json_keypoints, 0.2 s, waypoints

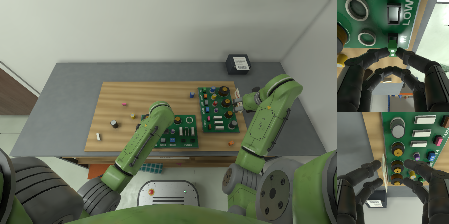R 467 -340 145, 34 0 -94, -1 100 0, 37, tips 18 -27 146, 18 26 146, -18 26 147, -18 -26 147. L 347 133 65, 0 44 -90, -100 0 0, 7, tips 19 11 145, 18 -12 145, -18 -4 145, -18 5 145. Base. Head 0 60. Camera 98 -1 746, 50 0 -87, 0 -100 0
{"right": {"points": [426.5, -340.0, 257.6, 467.7, -368.2, 144.8, 467.3, -311.1, 144.8], "thumb": [18.5, -26.8, 146.5], "index": [18.4, 26.4, 146.4], "middle": [-18.4, 26.3, 146.9], "ring": [-18.4, -26.4, 146.5]}, "left": {"points": [347.0, 80.3, 172.6, 333.6, 132.7, 64.6, 360.5, 132.5, 64.6], "thumb": [18.9, 10.8, 145.0], "index": [18.4, -12.1, 145.4], "middle": [-18.4, -4.4, 145.0], "ring": [-18.4, 4.6, 144.8]}, "base": [0.0, 0.0, 0.000], "head": [0.002, 1.049]}

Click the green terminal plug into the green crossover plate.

{"right": {"points": [427.0, -339.8, 257.2, 468.3, -368.3, 144.6, 467.9, -311.3, 144.4], "index": [18.4, 26.0, 146.4], "middle": [-18.4, 26.1, 146.9], "ring": [-18.4, -26.0, 146.7]}, "left": {"points": [346.5, 80.2, 167.8, 336.2, 133.2, 60.2, 356.2, 133.1, 60.1], "thumb": [18.8, -18.0, 126.9], "index": [18.4, 28.6, 116.0], "middle": [-18.4, 34.2, 113.6], "ring": [-18.4, -33.8, 113.4]}, "base": [-0.5, -0.5, 0.000]}
